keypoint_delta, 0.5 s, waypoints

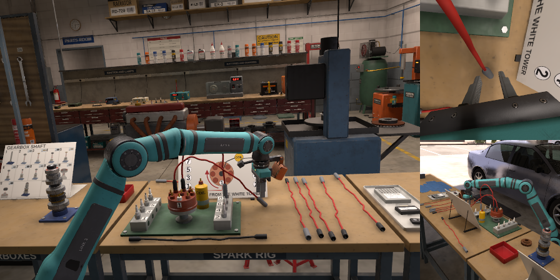R 179 535 1280, -3 99 11, -18 -11 98, 38. Base. Camera 598, -2 22 97, 100 7 0

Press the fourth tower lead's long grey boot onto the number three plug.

R502529498500500499500500499 B500501500
